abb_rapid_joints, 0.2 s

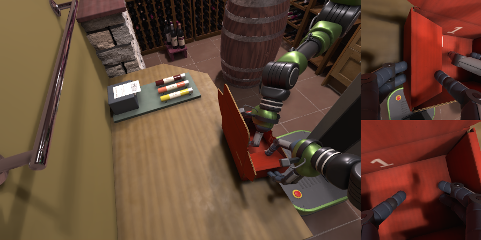R joints -26 -3 96 19 -55 119, 495 -26 841, 33 -14 -93, -28 -96 5, 53, tips 0 -33 144, 12 36 146, -12 37 145. L joints 6 -4 96 63 -91 68, 480 108 872, 29 -38 -88, -21 -92 33, 44, tips 0 31 145, 12 -30 147, -12 -31 146. Torso joints 710. Base. Camera 750 266 1410, -8 -61 -78, -95 28 -12
T_ROB_R: MoveAbsJ [-26.3,-3.4,95.9,18.7,-54.7,119.1], vmax, fine, tool0;
T_ROB_R: g_MoveTo 52.8;
T_ROB_R: Set_thumb [0.0,-33.0,144.0];
T_ROB_R: Set_index [11.5,36.2,146.4];
T_ROB_R: Set_middle [-11.5,37.5,144.8];
T_ROB_L: MoveAbsJ [6.0,-4.5,95.7,62.7,-90.6,68.1], vmax, fine, tool0;
T_ROB_L: g_MoveTo 44.3;
T_ROB_L: Set_thumb [0.0,31.1,145.3];
T_ROB_L: Set_index [11.5,-29.9,146.6];
T_ROB_L: Set_middle [-11.5,-30.8,146.3];
Set_torso [709.8];
Set_base [0.0,0.0,0.0];

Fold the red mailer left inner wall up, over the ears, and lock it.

T_ROB_R: MoveAbsJ [-26.1,-3.5,94.4,19.3,-53.6,118.5], vmax, fine, tool0;
T_ROB_R: g_MoveTo 57.5;
T_ROB_R: Set_thumb [0.0,-37.6,145.0];
T_ROB_R: Set_index [11.5,36.8,146.4];
T_ROB_R: Set_middle [-11.5,36.8,146.0];
T_ROB_L: MoveAbsJ [5.6,-4.0,95.1,62.1,-90.3,68.4], vmax, fine, tool0;
T_ROB_L: g_MoveTo 29.7;
T_ROB_L: Set_thumb [0.0,27.1,144.3];
T_ROB_L: Set_index [11.5,-24.9,145.6];
T_ROB_L: Set_middle [-11.5,-24.7,145.3];
Set_torso [708.8];
